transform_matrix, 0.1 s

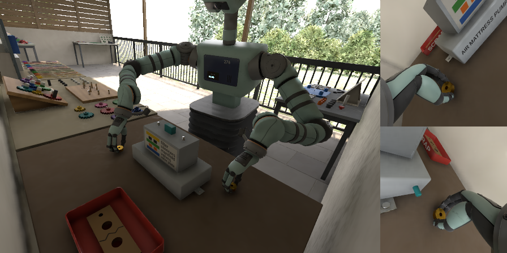R 625 -124 796, 0 0 -100, 96 27 0, 22, tips 13 22 104, 20 57 105, 5 57 105. L 528 294 795, 0 0 -100, -97 24 0, 21, tips 12 -22 104, 21 -56 106, 6 -56 105. Base. Camera 947 408 1185, -74 -50 -44, -59 81 7
right matrix: -0.272 0.962 0.005 0.625 0.962 0.272 -0.002 -0.124 -0.003 0.004 -1.000 0.796; gripper: 0.022; thumb: 0.013 0.022 0.104; index: 0.020 0.057 0.105; middle: 0.005 0.057 0.105
left matrix: -0.241 -0.970 0.005 0.528 -0.970 0.241 0.000 0.294 -0.001 -0.005 -1.000 0.795; gripper: 0.021; thumb: 0.012 -0.022 0.104; index: 0.021 -0.056 0.106; middle: 0.006 -0.056 0.105
base: 0.000 0.000 0.000

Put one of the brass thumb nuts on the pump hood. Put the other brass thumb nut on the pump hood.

right matrix: -0.272 0.962 0.005 0.625 0.962 0.272 -0.002 -0.123 -0.003 0.004 -1.000 0.812; gripper: 0.007; thumb: 0.014 0.035 0.100; index: 0.019 0.050 0.103; middle: 0.005 0.051 0.103
left matrix: -0.241 -0.970 0.004 0.528 -0.970 0.241 -0.001 0.293 0.000 -0.005 -1.000 0.812; gripper: 0.007; thumb: 0.015 -0.039 0.099; index: 0.019 -0.047 0.103; middle: 0.005 -0.049 0.103
